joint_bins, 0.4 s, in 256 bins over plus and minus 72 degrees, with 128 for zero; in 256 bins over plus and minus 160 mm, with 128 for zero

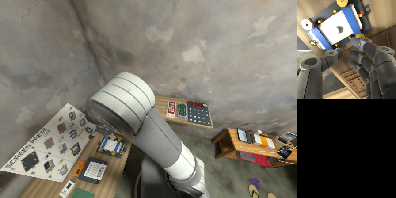R joints -67 28 -11 114 -4 42 -1, 329 418 112, 3 2 -100, 75 66 4, 12, tips 0 -19 176, 30 16 178, 0 17 178, -30 17 178. Torso joints 763. Base. Camera 19 153 831, 67 -3 -74, -5 -100 0

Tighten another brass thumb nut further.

147 132 151 121 114 130 58 20 128 128 128 128 128 128 128 128 128 128 128 128 128 128 128 128
